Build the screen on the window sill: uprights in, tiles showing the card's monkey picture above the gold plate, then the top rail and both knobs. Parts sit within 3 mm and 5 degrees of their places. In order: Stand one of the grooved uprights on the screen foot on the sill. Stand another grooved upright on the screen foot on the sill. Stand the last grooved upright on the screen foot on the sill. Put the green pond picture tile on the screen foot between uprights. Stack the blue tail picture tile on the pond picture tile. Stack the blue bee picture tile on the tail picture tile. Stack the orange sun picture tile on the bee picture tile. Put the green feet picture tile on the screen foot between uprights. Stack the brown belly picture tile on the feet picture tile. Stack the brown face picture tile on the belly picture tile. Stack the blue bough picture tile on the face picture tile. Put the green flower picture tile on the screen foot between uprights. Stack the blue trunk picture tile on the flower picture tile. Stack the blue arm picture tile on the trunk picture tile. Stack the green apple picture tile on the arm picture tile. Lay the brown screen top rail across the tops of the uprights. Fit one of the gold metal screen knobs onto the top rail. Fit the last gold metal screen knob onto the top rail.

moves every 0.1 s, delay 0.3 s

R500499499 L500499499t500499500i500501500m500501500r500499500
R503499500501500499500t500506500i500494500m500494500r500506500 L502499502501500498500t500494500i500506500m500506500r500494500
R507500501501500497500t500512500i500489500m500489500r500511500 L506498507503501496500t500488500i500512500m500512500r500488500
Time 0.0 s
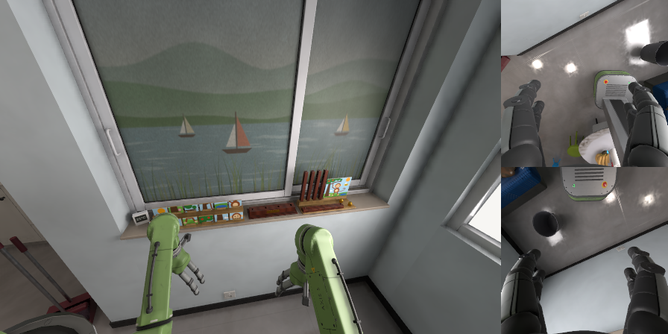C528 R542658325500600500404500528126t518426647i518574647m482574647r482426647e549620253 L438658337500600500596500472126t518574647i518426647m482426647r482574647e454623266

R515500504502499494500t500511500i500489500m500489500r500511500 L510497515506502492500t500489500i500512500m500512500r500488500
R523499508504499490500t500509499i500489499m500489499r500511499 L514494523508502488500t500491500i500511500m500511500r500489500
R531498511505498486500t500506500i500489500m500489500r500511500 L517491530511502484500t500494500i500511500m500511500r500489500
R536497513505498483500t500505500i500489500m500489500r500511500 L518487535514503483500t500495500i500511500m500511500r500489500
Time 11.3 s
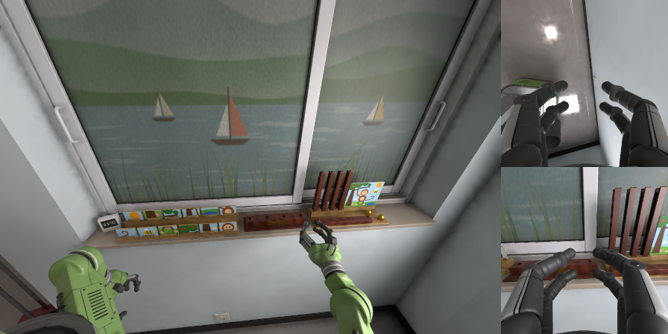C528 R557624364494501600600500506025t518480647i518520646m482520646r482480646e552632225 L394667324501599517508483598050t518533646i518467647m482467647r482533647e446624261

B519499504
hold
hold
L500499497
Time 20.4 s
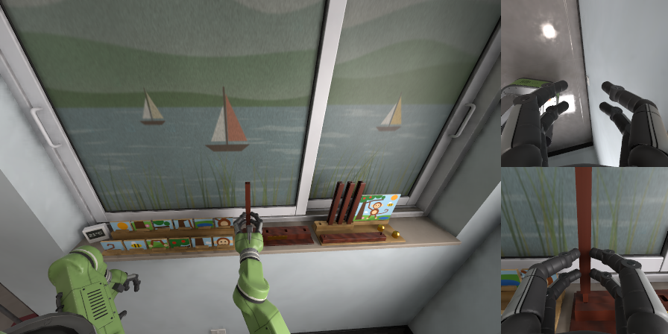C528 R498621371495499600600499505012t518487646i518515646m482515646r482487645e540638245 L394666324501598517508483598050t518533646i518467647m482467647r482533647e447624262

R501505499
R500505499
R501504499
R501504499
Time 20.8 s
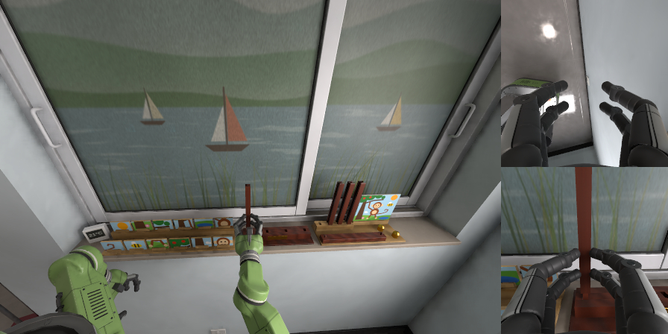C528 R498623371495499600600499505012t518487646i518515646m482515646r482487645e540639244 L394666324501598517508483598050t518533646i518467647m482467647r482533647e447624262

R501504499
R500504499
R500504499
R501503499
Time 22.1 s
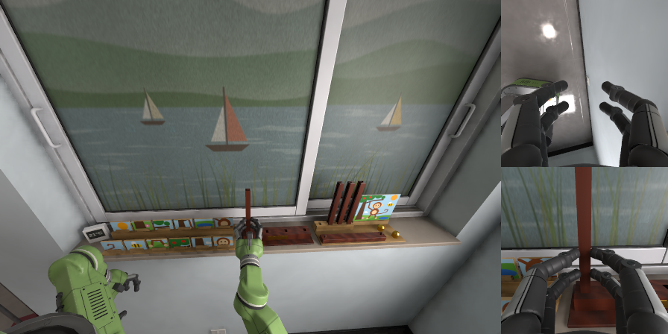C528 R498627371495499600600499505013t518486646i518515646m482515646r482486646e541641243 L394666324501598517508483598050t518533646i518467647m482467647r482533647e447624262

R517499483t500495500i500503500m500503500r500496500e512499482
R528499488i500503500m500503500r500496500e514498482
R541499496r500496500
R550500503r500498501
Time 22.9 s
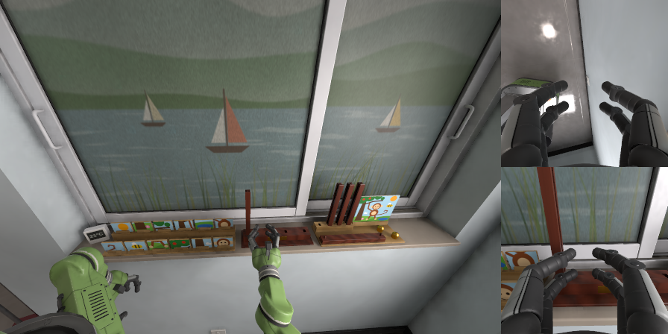C528 R517628365495500600600499505023t518480646i518520646m482520646r482480646e550641231 L394667324502598517508483598050t518533646i518467647m482467647r482533647e447625262

R543499506
R531499503
R526499502500501500500r500499500
R525499503
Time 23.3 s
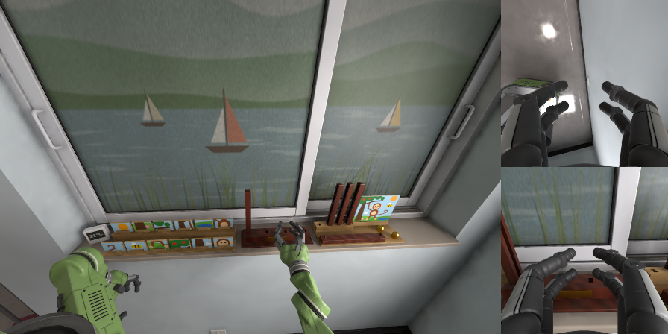C528 R540628369495499600600500505025t518480647i518521647m482520646r482480647e551631230 L394667324502598517508483598050t518533646i518467647m482467647r482533647e447625262

R526499504
R537499505
R549499507
R555499508
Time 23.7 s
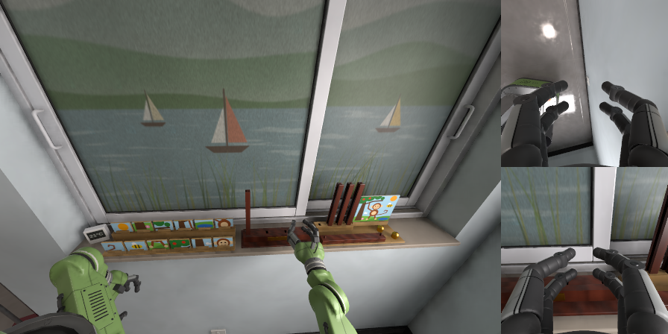C528 R550628371495499600600500505025t518480647i518521647m482520646r482479647e552634231 L394667324502598517508483598050t518533646i518467647m482467647r482533647e447625262

R555499508
R551499507
R543499505
R530499503
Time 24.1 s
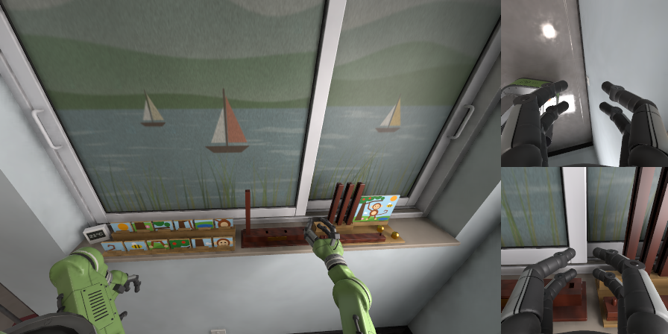C528 R570628374495499600600499505025t518480647i518520647m482521646r482479647e556642239 L394667324502598517508483598050t518533646i518467647m482467647r482533647e447625262

R519499501
R509500500
R503499500
R501499500499500500500
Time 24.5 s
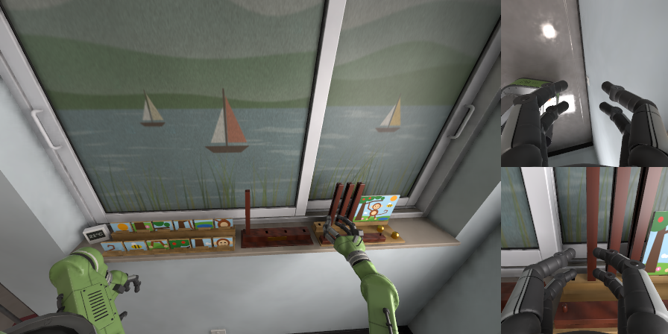C528 R587628376495499600600500505025t518480647i518520647m482521646r482479647e560642244 L394667324501598517508483598050t518533646i518467647m482467647r482533647e447625261

hold
hold
hold
hold
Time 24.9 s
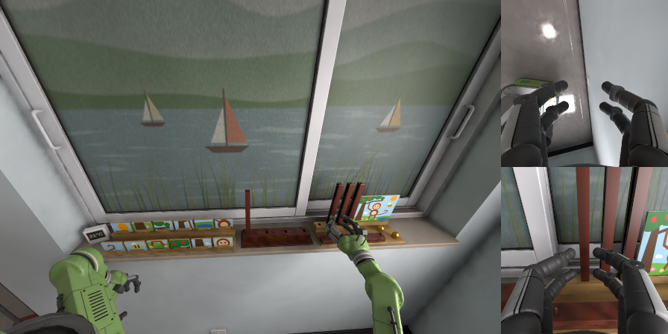C528 R588628377495500600600500505025t518480647i518520647m482521646r482479647e561642245 L394667324501598517508483598050t518533646i518467647m482467647r482533647e447625261

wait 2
R499499501
R499499503
R499500506
R499500509
R500499510
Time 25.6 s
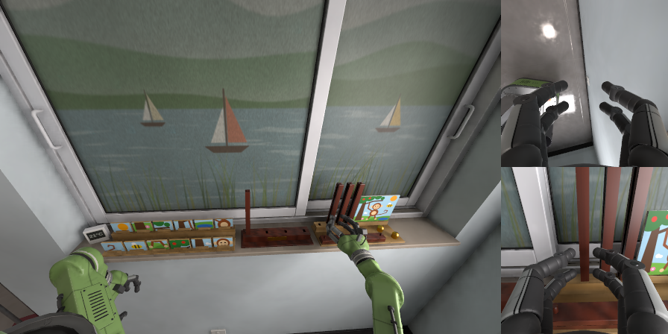C528 R588628377495500600600500505025t518480647i518520647m482521646r482479647e561642245 L394667324501598517508483598050t518533646i518467647m482467647r482533647e447625261

R500499510
R501500507
R500499504
R500499501
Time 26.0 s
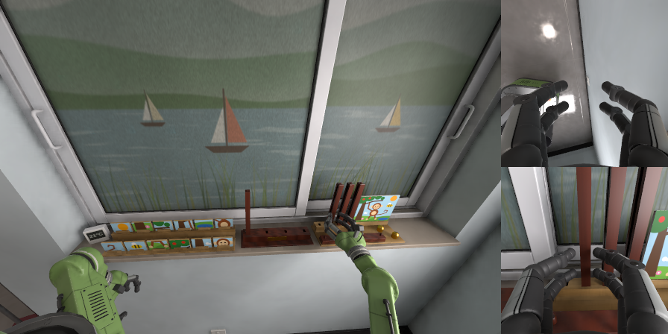C528 R587628381495500600600500505025t518480647i518520647m482521646r482479647e562641249 L394667324501598517508483598050t518533646i518467647m482467647r482533647e447625261

hold
hold
Rt500506500i500494500m500496501r500506500
R500499500
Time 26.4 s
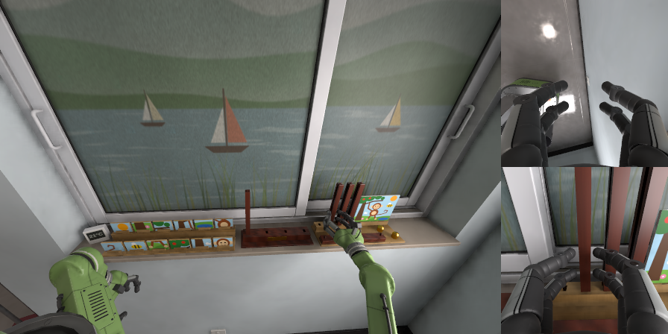C528 R587628383495500600600500505025t518480647i518520647m482521646r482479647e562640250 L394667324501598517508483598050t518533646i518467647m482467647r482533647e447625261

Rt500506500i500494500m500495501
Rt500504500i500495500m500494500r500505500
Rt500506498i500492497m500492497r500507497
Rt500514494i500480491m500482492r500518492
Rt500518491i500474487m500476488r500524488
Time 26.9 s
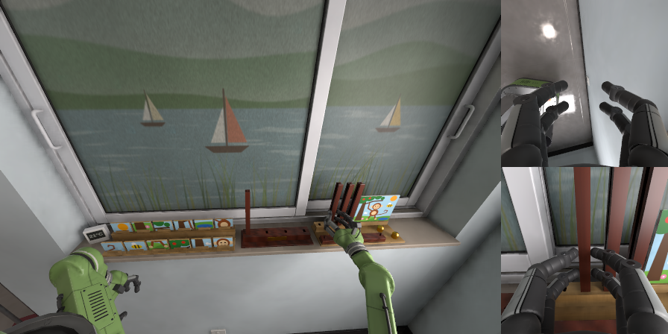C528 R587628384495500600600500505016t518485647i518516647m482517647r482484647e562640250 L394667324501598517508483598050t518533646i518467647m482467647r482533647e447625261

Rt500515492i500478489m500480490r500520490
R501496499t500514493i500479490m500481491r500519491
R501492499m500480491
R500486499t500518492i500474487m500476488r500524488
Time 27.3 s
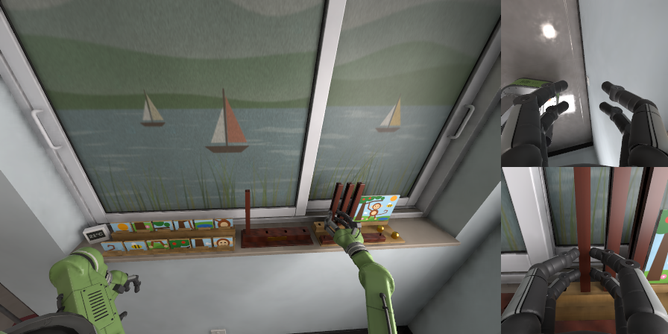C528 R587628384495500600600500505012t518487646i518515647m482515646r482486646e562640250 L394667324501598517508483598050t518533646i518467647m482467647r482533647e447625261

R499481498t500520490i500472485m500474486r500526486
R497476498i500471485m500473486r500527486
R493475498
R483478496
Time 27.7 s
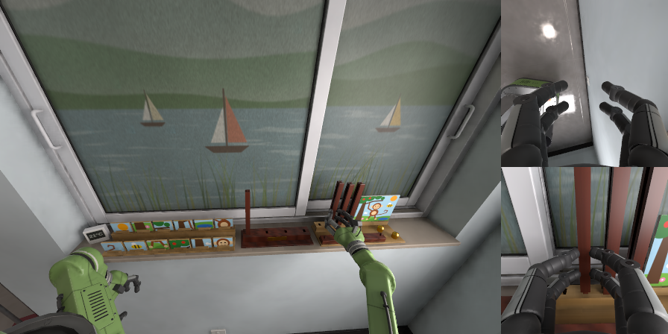C528 R587624384495500600600500505012t518486646i518514646m482515646r482486646e562639251 L394667324501598517508483598050t518533646i518467647m482467647r482533647e447625261

R472484494
R459491492501500501500
R450496491
R445498490
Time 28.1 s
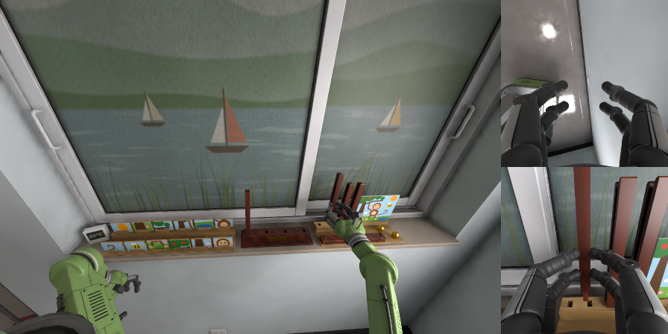C528 R582616383495500600600500505012t518486646i518514646m482514646r482487646e560635249 L394667324501598517508483598050t518533646i518467647m482467647r482533647e447625261

R444497490
R444498490500499500500
R444499490
R444499490
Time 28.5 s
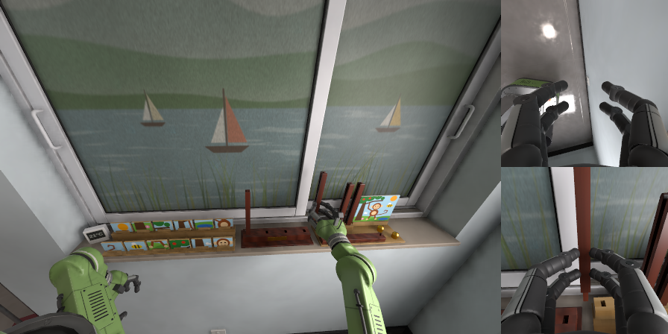C528 R561614379495500600600501505012t518487646i518514646m482514646r482487646e554633242 L394667324501598517508483598050t518533646i518467647m482467647r482533647e447625261

R444499490e491506497 Le500499500
R449501490
R456505491t500520490i500471484
R467507494
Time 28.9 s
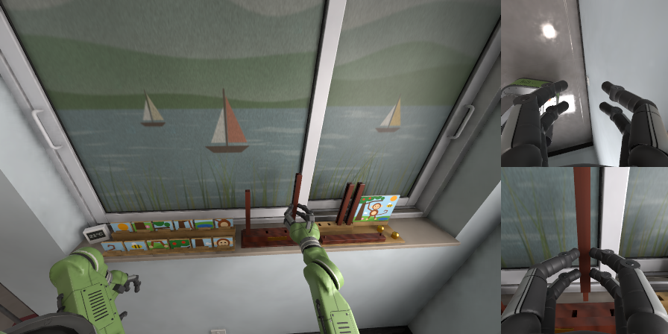C528 R538613376495500600600500505012t518486646i518514646m482514646r482487646e550632239 L394667324501598517508483598050t518533646i518467647m482467647r482533647e447624262

R476510496500499500500
R487509497
R494507498
hold
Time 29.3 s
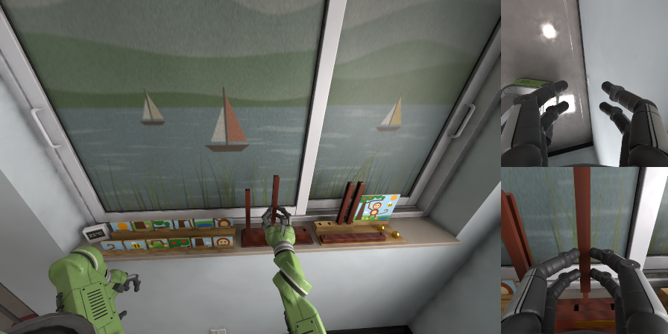C528 R521615373495500600600500505012t518486646i518514646m482514646r482487646e547636239 L394666324501598517508483598050t518533646i518467647m482467647r482533647e447623261

hold
R501500498
hold
hold
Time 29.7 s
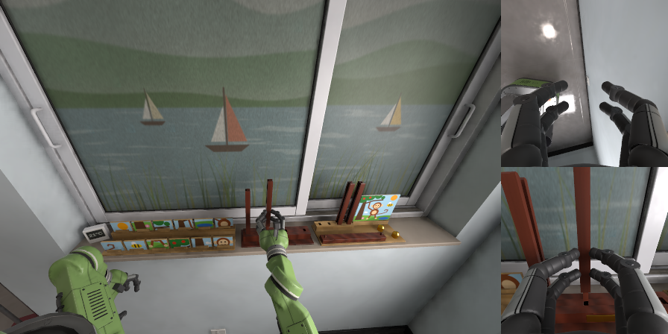C528 R518618372494500600600500506012t518486646i518514646m482514646r482487646e547636239 L394666324501598517508483598050t518533646i518467647m482467647r482533647e447623261

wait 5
R500500499
R500502499
R501504498
R501504498
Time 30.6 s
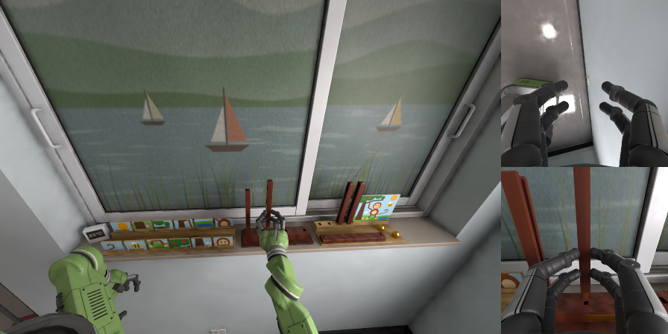C528 R518618372494500600600500506012t518486646i518514646m482514646r482487646e547637239 L394666324501598517508483598050t518533646i518467647m482467647r482533647e447623261

R501504499
R501504499
R501505498
R500504498
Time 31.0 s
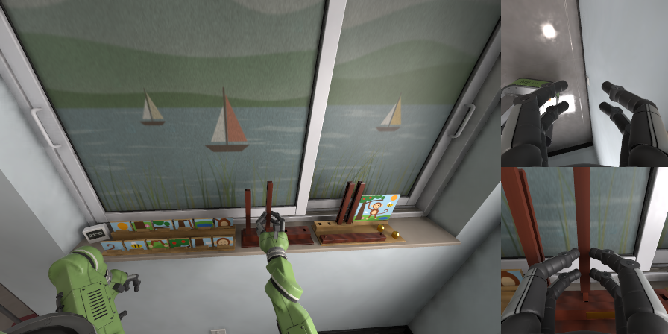C528 R518620372494500600600500506012t518486646i518514646m482514646r482487646e547637239 L394666324501598517508483598050t518533646i518467647m482467647r482533647e447623261

R500504499
R501504499
R501505498
R501505498t500521490i500470484r500527486
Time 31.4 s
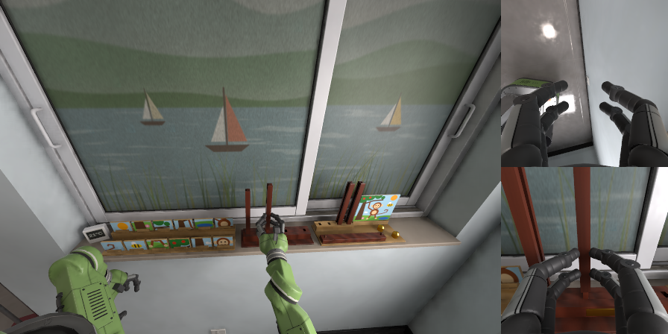C528 R518622372494500600600500506012t518486646i518514646m482514646r482487646e547638239 L394666324501598517508483598050t518533646i518467647m482467647r482533647e447623261

R500505499
R500504499
R501504498
R501504498
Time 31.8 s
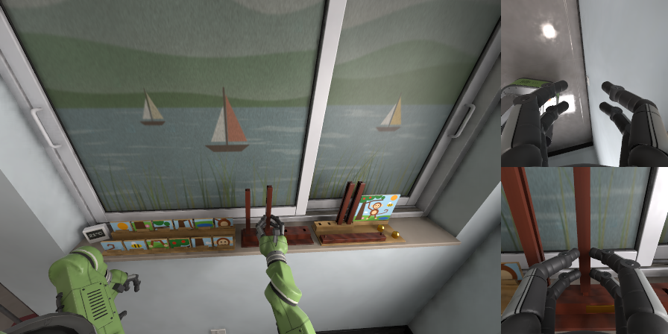C528 R518625372494500600600500506012t518487646i518514646m482514646r482487646e547639239 L394666324501598517508483598050t518533646i518467647m482467647r482533647e447623261

R501503499
R500501499
hold
hold
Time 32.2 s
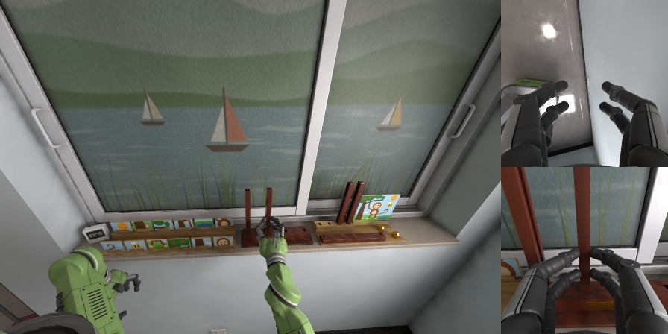C528 R518627372494500600600500506012t518487646i518514646m482514646r482487646e547640238 L394666324501598517508483598050t518533646i518467647m482467647r482533647e447623261

hold
R501500498t500511495i500484493m500486494r500514494
R501500497t500499500i500499500m500499500r500501500
R501499495i500501500m500501500r500499500
R501499492t500499500i500501500m500501500r500499500
R502499487t500499500i500502500m500502500r500499500
